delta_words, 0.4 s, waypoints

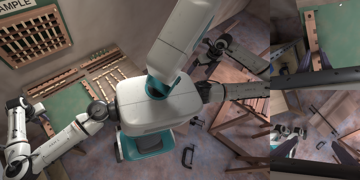R 453 690 512, 0 100 0, 97 0 24, 128. L -480 892 243, 0 100 0, 78 0 62, 29. Base. Camera 1729, 8 87 48, 100 -9 0

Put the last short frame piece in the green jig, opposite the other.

R right 0 L down 7 tipleft 1 open 10 B500500500
